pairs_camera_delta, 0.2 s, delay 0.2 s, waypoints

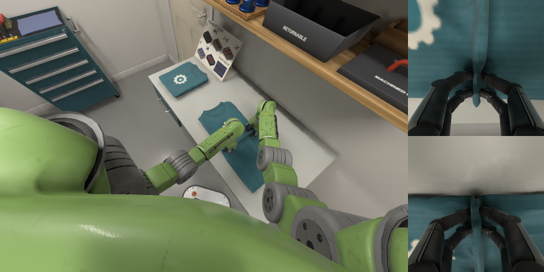R 318 -27 916, 0 45 90, 53 76 -38, 5, tips 18 -11 144, 18 10 144, -18 10 144, -18 -9 144. L 144 73 867, 0 45 90, 54 76 -38, 5, tips 18 11 144, 18 -9 144, -18 -10 144, -18 11 144. Base. Camera 829, 0 -44 -90

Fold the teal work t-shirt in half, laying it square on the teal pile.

R: position x=-5 y=-13 z=-13 grip=-5 thumb thumb_x=+0 thumb_y=+24 thumb_z=-14 index index_x=+0 index_y=-34 index_z=-22 middle middle_x=+0 middle_y=-35 middle_z=-22 ring ring_x=+0 ring_y=+34 ring_z=-22 | L: position x=-4 y=-15 z=-13 rotation rx=+0.0 ry=+0.2 rz=+0.0 grip=-5 thumb thumb_x=+0 thumb_y=-24 thumb_z=-14 index index_x=+0 index_y=+34 index_z=-22 middle middle_x=+0 middle_y=+35 middle_z=-22 ring ring_x=+0 ring_y=-36 ring_z=-23 | base forward=+0 left=+0 turn_left=+0.0
